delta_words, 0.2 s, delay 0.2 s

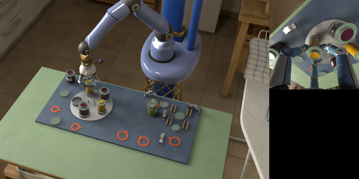R -217 1434 1445, 0 100 0, 14 0 -99, 35, tips 0 -25 146, 23 14 146, -22 13 146. Base. Camera 1537, 2 72 70, 100 -3 0

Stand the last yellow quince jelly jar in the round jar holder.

R down 19 close 15t500520490i474486486m526486485 B500500500
